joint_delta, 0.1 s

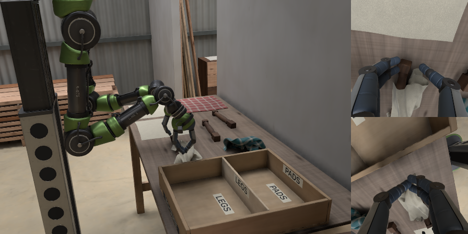R joints -4 -15 131 -16 -79 -158, 414 -226 116, 0 0 -100, -94 35 0, 0, tips 0 -5 145, 12 4 146, -12 4 146. L joints -19 -8 114 -14 -66 -160, 463 113 55, 3 0 -100, 100 -1 3, 40, tips 0 29 146, 12 -27 147, -12 -28 147. Torso joints 704. Base. Camera 100 -1339 685, 23 91 -35, 96 -26 -4

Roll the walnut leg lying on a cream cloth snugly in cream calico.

R500500500500501500500t500502499i500499499m500498499 L478487516478514517501t500500500i500500500m500499500 B500500500
